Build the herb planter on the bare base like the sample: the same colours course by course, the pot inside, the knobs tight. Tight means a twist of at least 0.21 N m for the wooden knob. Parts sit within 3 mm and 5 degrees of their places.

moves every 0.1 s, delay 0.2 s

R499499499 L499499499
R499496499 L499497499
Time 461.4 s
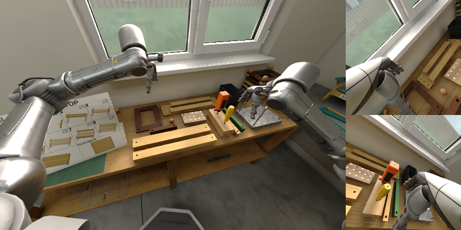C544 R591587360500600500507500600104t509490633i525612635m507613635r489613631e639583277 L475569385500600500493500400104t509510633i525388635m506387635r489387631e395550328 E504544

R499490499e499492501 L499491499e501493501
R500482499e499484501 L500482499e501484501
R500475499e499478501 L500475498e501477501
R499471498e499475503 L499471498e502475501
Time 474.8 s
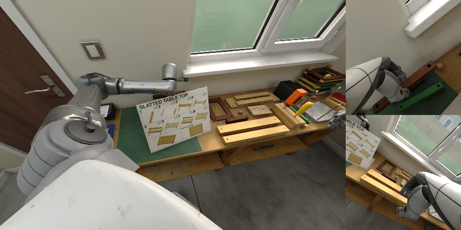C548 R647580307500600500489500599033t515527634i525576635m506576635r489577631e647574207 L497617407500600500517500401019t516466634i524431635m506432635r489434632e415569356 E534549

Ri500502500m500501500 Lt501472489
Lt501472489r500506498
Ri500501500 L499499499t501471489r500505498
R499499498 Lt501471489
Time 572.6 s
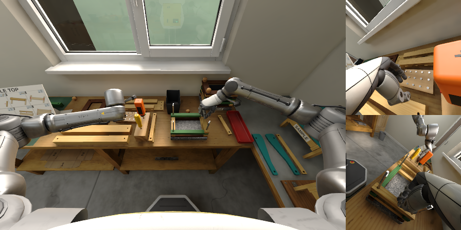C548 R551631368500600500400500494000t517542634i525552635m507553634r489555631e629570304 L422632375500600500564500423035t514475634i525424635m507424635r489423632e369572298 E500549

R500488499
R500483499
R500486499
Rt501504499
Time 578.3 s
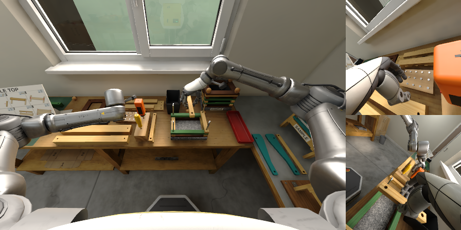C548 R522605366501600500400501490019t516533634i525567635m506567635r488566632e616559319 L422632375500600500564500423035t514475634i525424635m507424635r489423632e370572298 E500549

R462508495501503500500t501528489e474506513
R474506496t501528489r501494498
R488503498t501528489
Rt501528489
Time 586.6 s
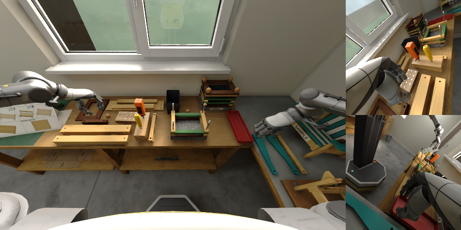C548 R626633336499600500400499493037t514524634i525577636m507577635r489577631e654546263 L401604356500600499436500423035t514475634i525424635m507424635r489423632e350527261 E500549

hold
R500499499
hold
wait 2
L499500499
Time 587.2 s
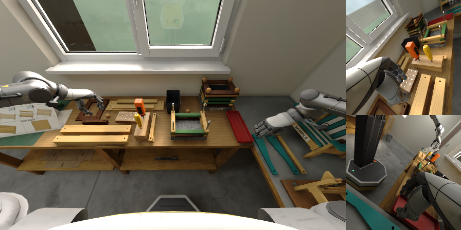C548 R626633336500600500400500493037t514524634i525577636m507577635r489577631e654546263 L401604356500600499436500423035t514475634i525424635m507424635r489423632e350527261 E500549

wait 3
B500501499
B499505497
B497511494
B495517490
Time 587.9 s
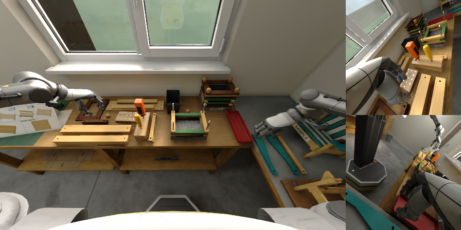C548 R626633336500600500400500493037t514524634i525577636m507577635r489577631e654546262 L401604356500600499436500423035t514475634i525424635m507424635r489423632e349527261 E500549

B493522487
B492528484
B491534481
B489540477
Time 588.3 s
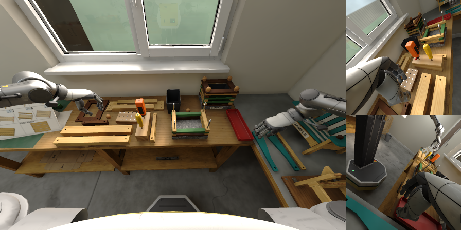C548 R626633336500600500400500493037t514524634i525577636m507577635r489577631e654546262 L400604355500600499436500423035t514475634i525424635m507424635r489423632e349527260 E500549

B488544474
B487549471
B486553469
B484558466
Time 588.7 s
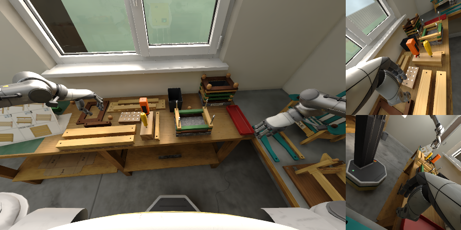C548 R626633336500600500400500493037t514524634i525577636m507577635r489577631e654546262 L400604356500600499436500423035t514475634i525424635m507424635r489423632e349527260 E500549

B484562464
B483565462
B483567461
B482570459
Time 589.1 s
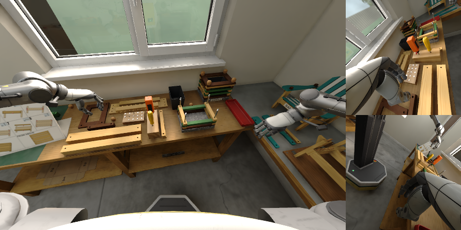C548 R626633336500600500400500493037t514524634i525577636m507577635r489577631e654546263 L400604356500600499436500423035t514475634i525424635m507424635r489423632e349527261 E500549

B482573457
B481575456
B481575456
B480576456
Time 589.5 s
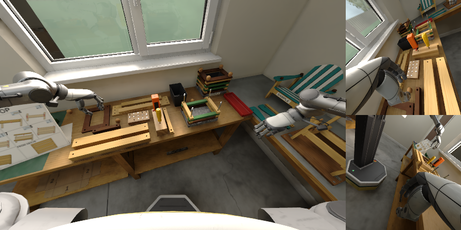C548 R626633336500600500400500493037t514524634i525577636m507577635r489577631e654546263 L400604356500600499436500423035t514475634i525424635m507424635r489423632e349527261 E500549

B480576456
B480577456
B481576456
B481575456
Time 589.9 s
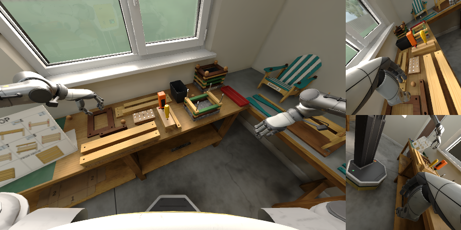C548 R626633336500600500400500493037t514524634i525577636m507577635r489577631e651546259 L401604356500600499436500423035t514475634i525424635m507424635r489423632e346527262 E500549

B482573457
B482571459
B483568461
B483565462
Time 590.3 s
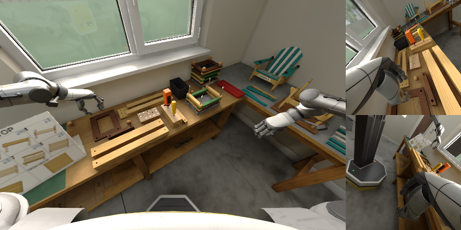C548 R626633336500600500400500493037t514524634i525577636m507577635r489577631e654546263 L401604356500600499436500423035t514475634i525424635m507424635r489423632e350527261 E500549

B484562463
B484558466
B485555468
B487550471
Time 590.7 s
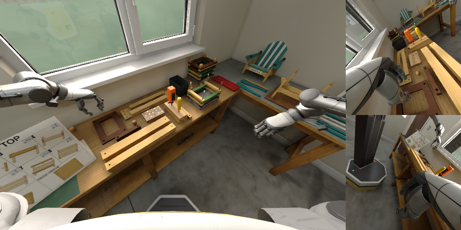C548 R626632336500600500400500493037t514524634i525577636m507577635r489577631e655546263 L401604356500600499436500423035t514475634i525424635m507424635r489423632e350527261 E500549

B488545474
B489539477
B490534480
B492529482
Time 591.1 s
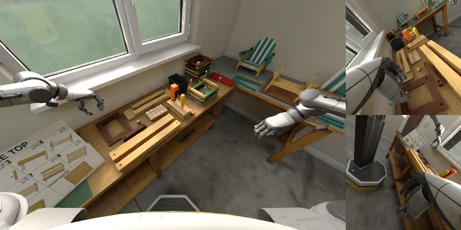C548 R626632336500600500400500493037t514524634i525577636m507577635r489577631e653546261 L401605356500600499436500423035t514475634i525424635m507424635r489423632e349527262 E500549

B494524486
B495518490
B497512493
B498506496
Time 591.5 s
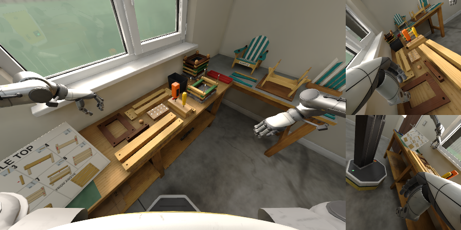C548 R626632336500600500400500493037t514524634i525577636m507577635r489577631e655546263 L401604356500600499436500423035t514475634i525424635m507424635r489423632e350527261 E500549

hold
hold
hold
hold
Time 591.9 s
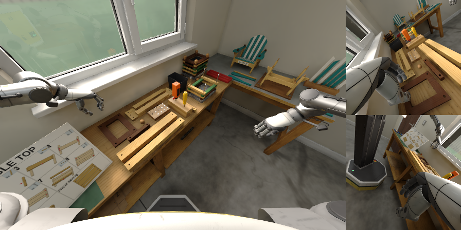C548 R626632336500600500400500493037t514524634i525577636m507577635r489577631e654546263 L401604356500600499436500423035t514475634i525424635m507424635r489423632e350527261 E500549

hold
E504500
E524500
E556500
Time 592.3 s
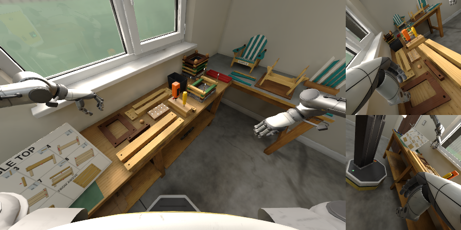C548 R626633336500600500400500493037t514524634i525577636m507577635r489577631e654546263 L401604356500600499436500423035t514475634i525424635m507424635r489423632e350527261 E500549

E589500
E611500
E613500
E594500
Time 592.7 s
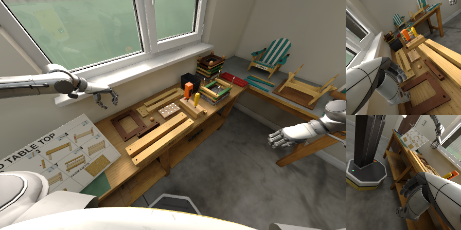C548 R641633313500600500401500510037t514524634i525577636m507577635r489577631e657546236 L423604371500600499424500435035t514475634i525424635m507424635r489423632e357527286 E510549

E560500
hold
hold
hold
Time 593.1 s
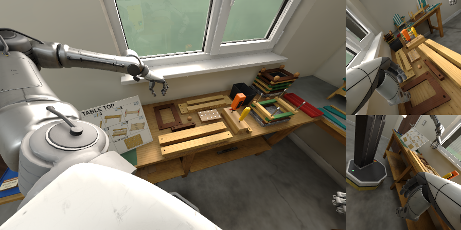C548 R662633247500600500414500551037t514524634i525577636m507577635r489577631e644546171 L487604391500600499404500473035t514475634i525424635m507424635r489423632e392527341 E534549

hold
hold
hold
L488492499501507500500t500501500i500499500m500499500r500499500
L476483498502515500500
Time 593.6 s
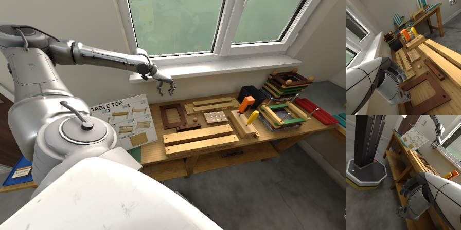C548 R662633244500600500415500553037t514524634i525577636m507577635r489577631e643546168 L491604391500600499403500475035t514475634i525424635m507424635r489423632e394527344 E536549

L462474497503523501500
L454469496503528501500
L449467495503532501500
L448468495503533502500
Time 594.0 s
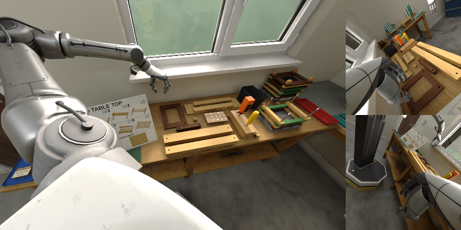C548 R662633244500600500415500553037t514524634i525577636m507577635r489577631e643546168 L477596391499600504400499503036t514476634i525423635m507423635r489422632e390520337 E536549

L446472496503534503500
L444478496503534503500
L441486495502533504500
L439493495502532505500
